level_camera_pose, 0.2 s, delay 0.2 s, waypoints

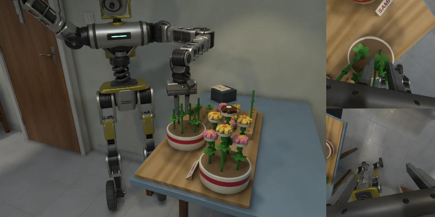R -433 20 885, 0 100 0, -98 0 -20, 110. L 58 381 851, 0 100 0, -100 0 -9, 28. Base. Camera 572, -2 40 92, 100 4 0
R392505471500600500402500480110 L514595463500600500400500491028 B500500500

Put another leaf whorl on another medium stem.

L515586463500600500400500490028
